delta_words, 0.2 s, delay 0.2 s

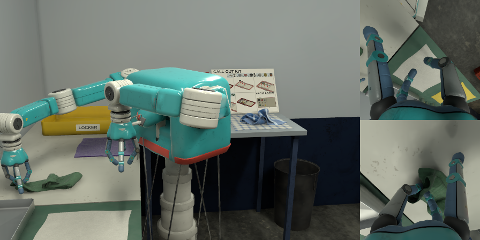R -558 541 1168, 3 100 1, 88 -3 48, 0, tips 0 -1 122, 81 0 120, 0 13 121, -83 0 119. L -174 413 1046, 0 100 0, 99 0 11, 25, tips 0 19 123, 92 0 112, 0 -19 123, -96 0 108. Base. Camera 573, 0 26 97, 100 0 0

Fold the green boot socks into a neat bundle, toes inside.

R right 7 up 20 away 3 tipnear 1 cw 1 tipleft 1 close 1t500528473i504500497m500462467r503500501 L open 1t500500500i504500496m500500500r500500500 B500500500
